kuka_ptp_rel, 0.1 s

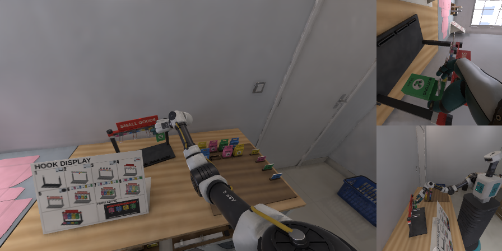R joints 50 11 68 48 -71 -103, 728 -232 194, 76 -6 -65, 10 99 3, 61, tips 15 9 125, 23 84 125, 6 85 125, -10 40 64, -22 39 58. Torso joints 371. Base. Head -31 33. Camera 81 -50 672, 71 -43 -56, -51 -86 1

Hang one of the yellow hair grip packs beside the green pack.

PTP_REL {A1 -0.39, A2 0.19, A3 2.37, A4 -0.26, A5 -1.33, A6 1.54}
GRIP(60.8)
